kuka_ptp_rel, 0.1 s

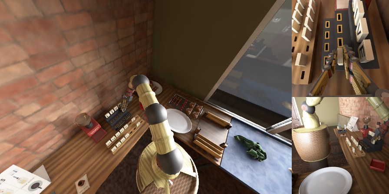R joints 16 55 18 66 36 67 38, 680 -25 132, -16 60 -78, 97 25 0, 17. Torso joints 417. Base. Camera 45 142 1045, 52 -39 -76, -60 -80 0

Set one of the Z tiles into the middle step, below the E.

PTP_REL {A1 -0.02, A2 -0.04, A3 0.02, A4 0.05, A5 0.02, A6 -0.03, A7 0.00}
GRIP(29.1)
